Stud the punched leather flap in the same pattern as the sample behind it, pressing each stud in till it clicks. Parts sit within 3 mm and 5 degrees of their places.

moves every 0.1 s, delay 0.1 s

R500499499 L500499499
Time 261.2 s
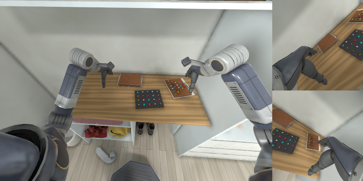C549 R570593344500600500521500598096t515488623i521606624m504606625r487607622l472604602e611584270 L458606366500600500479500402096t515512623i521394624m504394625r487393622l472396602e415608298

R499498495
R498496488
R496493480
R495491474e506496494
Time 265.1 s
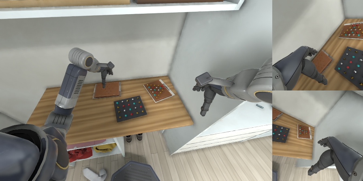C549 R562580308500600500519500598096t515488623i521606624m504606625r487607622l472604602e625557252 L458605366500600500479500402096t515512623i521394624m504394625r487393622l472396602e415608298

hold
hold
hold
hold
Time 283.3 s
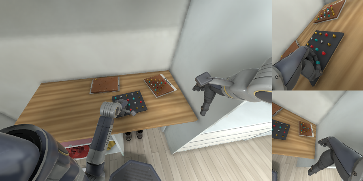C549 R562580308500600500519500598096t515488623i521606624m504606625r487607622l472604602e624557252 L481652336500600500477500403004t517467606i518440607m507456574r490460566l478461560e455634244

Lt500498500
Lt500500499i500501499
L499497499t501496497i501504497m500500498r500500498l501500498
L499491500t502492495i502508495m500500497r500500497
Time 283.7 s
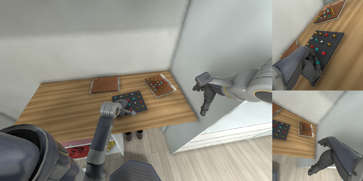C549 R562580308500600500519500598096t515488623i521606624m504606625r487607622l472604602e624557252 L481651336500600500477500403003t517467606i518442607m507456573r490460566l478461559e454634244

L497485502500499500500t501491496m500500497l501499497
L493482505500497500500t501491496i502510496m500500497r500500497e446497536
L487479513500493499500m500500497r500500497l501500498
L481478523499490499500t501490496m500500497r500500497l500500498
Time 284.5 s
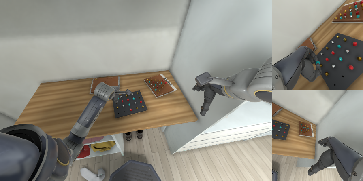C549 R562580308500600500519500598096t515488623i521606624m504606625r487607622l472604602e624557252 L466636356500600500507500400001t518466606i518443608m507456566r490460559l479460554e425625279

L466491542501482500500
L467494541500482500500m500499498r500499498l500499498
L468497541500482500500
L467498542501481500500
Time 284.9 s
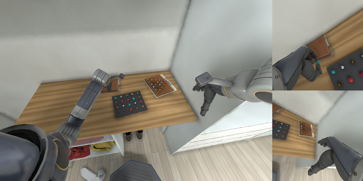C549 R562580307500600500519500598096t515488623i521606624m504606625r487607622l472604602e625557252 L452633376501600499534499406002t518466606i518443608m507455563r490458556l478458551e422617292

L467500541501481501500r500498499
L467502541501482501500e501477528
L467504541501482500500e503474528
L467507541501482500500
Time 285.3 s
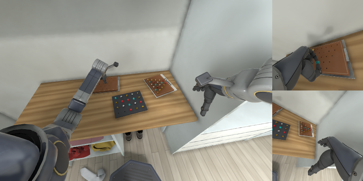C549 R562580307500600500519500598096t515488623i521606624m504606625r487607622l472604602e625557252 L438634395501600500560499420002t518466606i518443608m507455563r490457555l478458551e423606304

L469511538501483501500
L471514535500484501500
L476517528500487501500
L483519520501491501500
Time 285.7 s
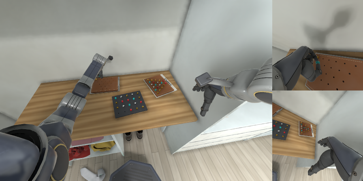C549 R562580307500600500519500598096t515488623i521606624m504606625r487607622l472604602e625557251 L426640411501600499577498436002t518466606i518443608m507455563r490457555l478458551e431594316

L489518511501495501500
L494514503501498501500
L497508499501499501500
L499503499
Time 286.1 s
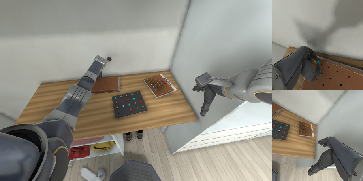C549 R562580307500600500519500598096t515488623i521606624m504606625r487607622l472604602e625557251 L423646415501600500580500441002t518466606i518443608m507455563r490457555l478458551e435590319

hold
hold
hold
L500504497
L500508497
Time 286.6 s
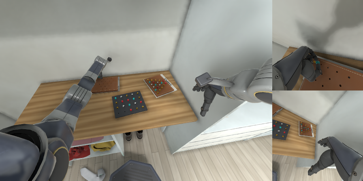C549 R562580307500600500519500598096t515488623i521606624m504606625r487607622l472604602e625557251 L423646415500600500580500441002t518466606i518443608m507455563r490457555l478458551e436590319

L500508497
L500506498
L500505498
L500503499
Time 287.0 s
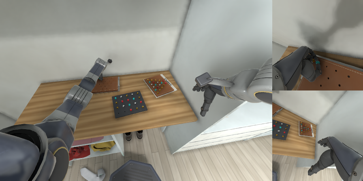C549 R562580307500600500519500598096t515488623i521606624m504606625r487607622l472604602e625557251 L423650414500600500580500441002t518466606i518443608m507455563r490457555l478458551e437591319

hold
L500499498
hold
hold
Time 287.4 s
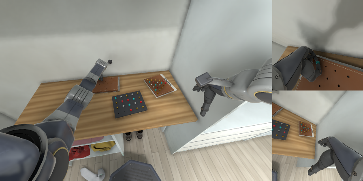C549 R562580307500600500519500598096t515488623i521606624m504606625r487607622l472604602e624557251 L423651414500600500580500441002t518466606i518443608m507455563r490457555l478458551e437591319

Lt501492497i502508496
Lt500497499i500503499
Lt500501500i500499500
Lt500502500i499498500
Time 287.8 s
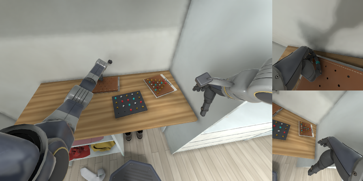C549 R562580307500600500519500598096t515488623i521606624m504606625r487607622l472604602e625557251 L423651414500600500580500441002t517466606i518443608m507455563r490457555l478458551e437591319

Lt500502500i500498500
hold
hold
L500494498t500499500i500498500m500501503r500501502l500501501
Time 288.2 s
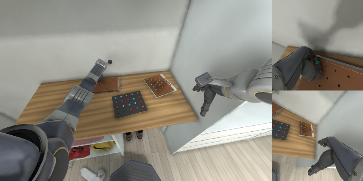C549 R562580307500600500519500598096t515488623i521606624m504606625r487607622l472604602e625557251 L423651414500600500580500441005t517468606i518440608m507455563r490457555l478458551e437591319

L500490498t500496500i500505500m500501512r500503511l501503509
L500490498t500495500
L501492498i501505500
Lt500497500i501506499
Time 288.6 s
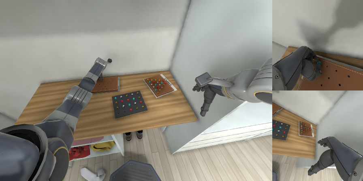C549 R562580307500600500519500598096t515488623i521606624m504606625r487607622l472604602e625557252 L423648414500600500580500441000t517464606i519444608m507457574r490460565l479461559e436591319

hold
Lt500498500
L500500499t500497500i500501500
L500501499t500496500
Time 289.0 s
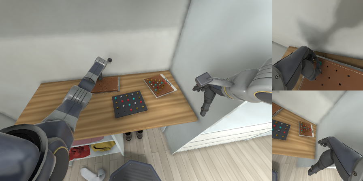C549 R562580307500600500519500598096t515488623i521606624m504606625r487607622l472604602e625557251 L424647414500600500580500441000t518462607i519449608m507456575r490460566l479461560e435591319

L500503498t500495500
L500507497t500498499i500502499m500500499r500500499l500500499
L499511496t501493495i501508495m500500497r500500498l500499498
L498517495499500500500t503481486i504519486r500500497
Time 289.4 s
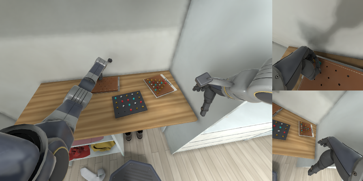C549 R562580307500600500519500598096t515488623i521606624m504606625r487607622l472604602e624557252 L424648415500600501580501440000t517460606i519448608m507456574r490460566l479461559e436591319

L498522494t506472477i506525477m500500497r500500497l501500497
L499525493t506471476i506526476m500500497r500500497l501499498
L498530492m500500497r500500497l501499498
L497531492t506472477i506527477m500500497r500500497l500500498
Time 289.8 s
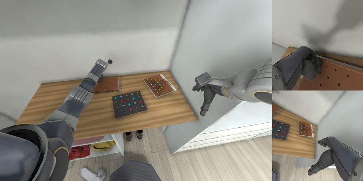C548 R562580308499600501519500598096t515488623i521606624m504606625r487607622l472604602e624557254 L423650416499600503580503440000t517458603i520448605m507456570r490460562l479460556e436592321

Lt506473479i506528479m500500497r500500497l500500498
Lm500500497l500500498
Lm500500497r500499497l500499498
L497527493t506474480i506527480r500500498
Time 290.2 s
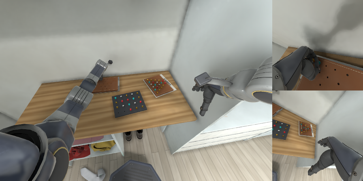C548 R561580308499600501519499598096t515488623i521606624m504606625r487607622l472604602e624557254 L423650417499600504580503440000t517457603i520447604m507456566r490460559l479460553e436592321

L497518495t504481488i504520488m500500501r500500501l500500501
L498506497t501499499i500503499m500500506r500500504l501501504
L498498498t501512503i498489503m499500509r500501504l500501503
L499491498t501514503i498487503m499500506r499500506l501502503
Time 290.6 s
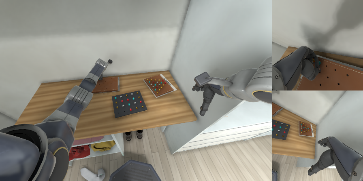C549 R562580308500600500519500598096t515488623i521606624m504606625r487607622l472604602e624557252 L424649415500600501580501440000t517459603i520448604m507457569r491460561l479460555e436591320

L501482496500501500500i498488503m500500503l500501503
L504477491500503500500t500505501m500500501
L509477483500506500500m500500501e481513488
L515478476500510500500r500500501l500500501
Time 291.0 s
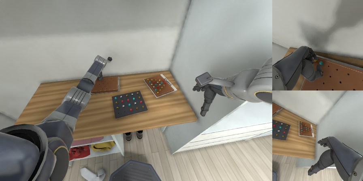C549 R562580307500600500519500598096t515488623i521606624m504606625r487607622l472604602e625557251 L425643413500600500579500439011t518471606i518435608m506457573r490460565l479461558e433593317

L520482468499514500500
L523485463499517500500
L524488461500518500500
L525491460500518499500
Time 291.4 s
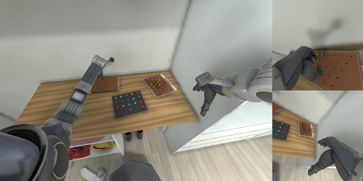C549 R562580307500600500519500598096t515488623i521606624m504606625r487607622l472604602e625556252 L434634398499600501562501422011t518472606i517434608m506457574r490460566l478461559e423607304

L525495460499518499500
L525498461499518500500e494518475
L526499461499518500500
L525501460499519500500
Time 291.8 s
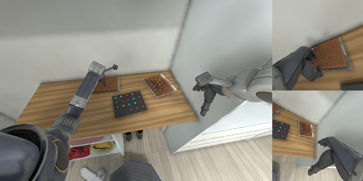C549 R562580307500600500519500598096t515488623i521606624m504606625r487607622l472604602e625557252 L445632380500600501539501408011t518472606i517434608m506457574r490460566l478461559e420616292

L525503461499519500500
L525504461499518500500
L525507461499518500500
L524510461500518500500e507515468
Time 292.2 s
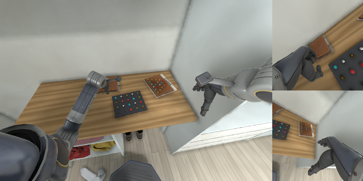C549 R562580307500600500519500598096t515488623i521606624m504606625r487607622l472604602e625557252 L454632365499600500515500401011t518472606i517434608m506457574r490460566l478461559e421622283

L523513463500517499500
L521516466499515499500
L517519473499512500500
L512520481500509500500
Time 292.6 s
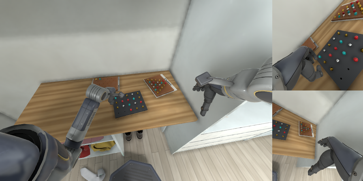C549 R562580308500600500519500598096t515488623i521606624m504606625r487607622l472604602e625557252 L464638349500600500489500401011t518472606i517434608m506457574r490460566l478461559e427629267

L507518489500505500500
L503513495500502500500
L500507498
hold
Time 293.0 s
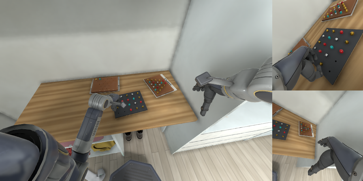C549 R562580308500600500519500598096t515488623i521606624m504606625r487607622l472604602e624557252 L468646343500600500480500402011t518472606i517434608m506457574r490460566l478461559e436633255

hold
L499500499
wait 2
L500508500
L499515500t500496500i501504500
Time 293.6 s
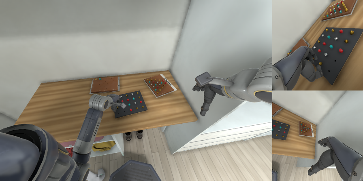C549 R562580308500600500519500598096t515488623i521606624m504606625r487607622l472604602e624557252 L468647343500600500480500402011t518472606i517434608m506457574r490460566l478461559e437633255

L499513499t500495500i501505500
L500508499i501505500
L500504499i500505500
Li500505500
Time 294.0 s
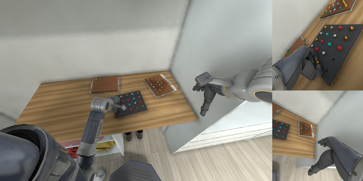C549 R562580308500600500519500598096t515488623i521606624m504606625r487607622l472604602e624557252 L468652343500600500480500402005t518467606i518439608m506457574r490460566l478461559e444634251

L499501499t500498500
Lt500500499i500501499
L499497499t500496497i501504497m500500498r500500498l501499498
L499492499t501492495i502508495m500500497r500500497
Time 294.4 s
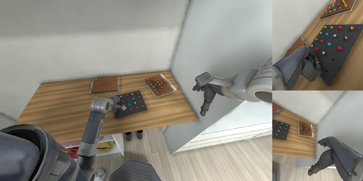C549 R562580308500600500519500598096t515488623i521606624m504606625r487607622l472604602e624557252 L468652343500600500480500402003t518467606i518442607m506457574r490460566l478461559e443634251

L497485501t501491496m500500497l501499497
L494481505500499500500t501491496i501510496m500500497r500500497e465493523
L489478512500498500500i501510496m500500497r500500497l500500498
L483477520500497500500t501490496m500500497r500500497l500500498
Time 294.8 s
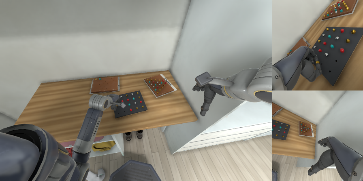C549 R562580308500600500519500598096t515488623i521606624m504606625r487607622l472604602e624557252 L466645346499600500481500402001t518466606i518442607m506456570r490460562l479460556e430631260

L477479529500496499500m500500497r500500497l500500498
L472481535500495499500
L470484538500494500500t501490495i502510494m500500497r500499497l500499498
L469488539500494500500
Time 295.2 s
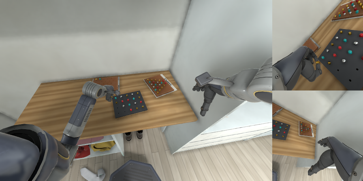C549 R562580308500600500519500598096t515488623i521606624m504606625r487607622l472604602e625557252 L458637357500600500487500401001t518466606i518443608m506456567r490460559l478460554e421625273

L468492540500494500500
L467495540501494500500m500499498r500499498l500499498e487480525
L467498540501493500500e489480523
L467500540501493500500e493480523
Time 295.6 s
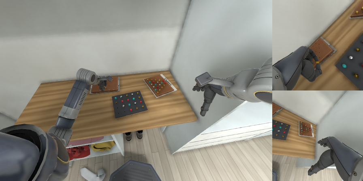C549 R562580307500600500519500598096t515488623i521606624m504606625r487607622l472604602e625557252 L442633378500600499497499400001t518466606i518443608m506456564r490459557l478458551e413614288

L468503540501494500500r500498499
L468507539501494500500
L470512536501494501500
L473516533501495501500
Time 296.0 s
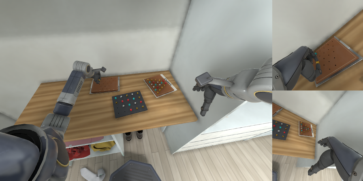C549 R562580307500600500519500598096t515488623i521606624m504606625r487607622l472604602e625557252 L428635397501600499507499400002t518466606i518443608m506455563r490457555l478458550e413605299

L479519525501496501500
L485520516501497501500
L491518508
L497514502
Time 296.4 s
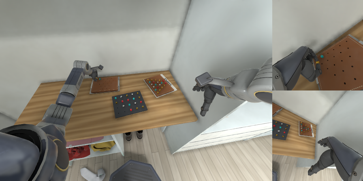C549 R562580307500600500519500598096t515488623i521606624m504606625r487607622l472604602e625557251 L421642407501600499512499401002t518466606i518443608m506455563r490457555l478458550e415602303

L499508499
hold
hold
L500499499
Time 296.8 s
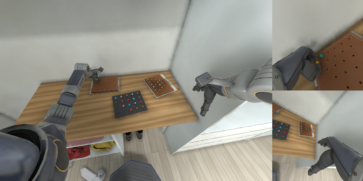C549 R562580307500600500519500598096t515488623i521606624m504606625r487607622l472604602e625557252 L420646408500600500513500401002t518466606i518443608m506455563r490457555l478458550e416602304

hold
hold
hold
hold
L501499499
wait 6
L501503499500497500500
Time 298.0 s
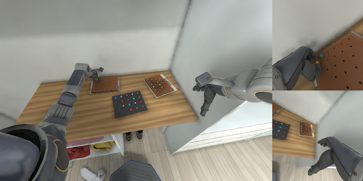C549 R562580307500600500519500598096t515488623i521606624m504606625r487607622l472604602e625557252 L420646408500600500513500401002t518466606i518443608m506455563r490457555l478458550e416602304

L501507499500495500500
L501507499
L500505499500499500500
L500504499
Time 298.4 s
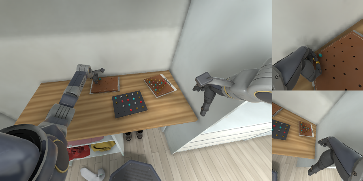C549 R562580307500600500519500598096t515488623i521606624m504606625r487607622l472604602e625557252 L420650408500600500517500401002t518466606i518443608m506455563r490457555l478458550e417603304

L500503499
hold
L500500499
hold
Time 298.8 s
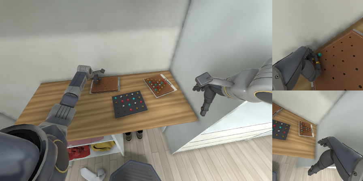C549 R562580307500600500519500598096t515488623i521606624m504606625r487607622l472604602e625557252 L420651408500600500517500401002t518466606i518443608m506455563r490457555l478458550e417603304

hold
L500499499t501493497i502508496
Lt500497499i500503499
Lt500501500i500499500
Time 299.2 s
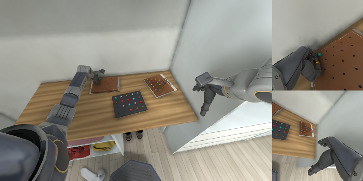C549 R562580307500600500519500598096t515488623i521606624m504606625r487607622l472604602e625557252 L420651408500600500517500401002t518466606i519443608m506455563r490457555l478458550e417603304

Lt500502500i499498500
Lt500502500i500498500
hold
L500498499
